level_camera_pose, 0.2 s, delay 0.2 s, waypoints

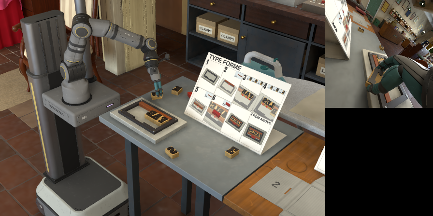R -14 951 1642, 18 98 -8, 4 -9 -100, 45, tips 13 8 105, 18 66 105, 3 67 105. Base. Camera 1044, 0 53 84, 100 0 0
R496738661518598492504491400045t500500500i500500500m500500500 B500500500

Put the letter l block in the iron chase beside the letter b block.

R490738653522596483474489404031t501514499i500490499m500496499
